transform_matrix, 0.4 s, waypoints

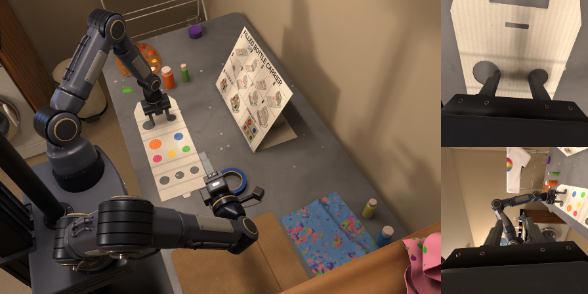R 421 -134 404, 0 100 0, 12 0 -99, 45. L 379 424 12, 0 0 -100, 100 -3 0, 56. Base. Camera 298 -717 1250, 17 58 -80, 93 -37 -8
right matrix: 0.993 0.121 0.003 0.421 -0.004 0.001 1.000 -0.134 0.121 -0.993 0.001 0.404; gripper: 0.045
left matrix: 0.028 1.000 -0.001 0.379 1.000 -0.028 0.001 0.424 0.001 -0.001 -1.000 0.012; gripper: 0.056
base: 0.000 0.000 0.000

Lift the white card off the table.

right matrix: 0.993 0.121 0.003 0.421 -0.004 0.001 1.000 -0.134 0.121 -0.993 0.002 0.404
left matrix: 0.028 1.000 -0.002 0.380 1.000 -0.028 0.001 0.425 0.001 -0.002 -1.000 0.025; gripper: 0.046
